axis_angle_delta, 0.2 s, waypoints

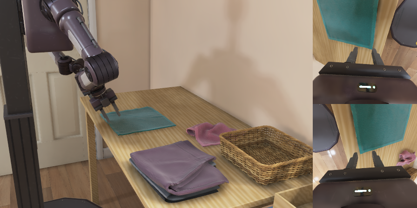R 278 -117 87, 43 0 -90, 90 -1 43, 44. L 278 122 87, 43 0 -90, -90 0 -43, 43. Base. Camera -92 -1454 623, 38 87 -33, 92 -40 1

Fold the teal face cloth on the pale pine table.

right position: 1.3 0.1 1.0; rotation: 0.00 0.97 0.24 2.1; gripper: 5.0
left position: 1.2 -0.1 0.9; rotation: 0.00 1.00 0.00 2.1; gripper: 5.0
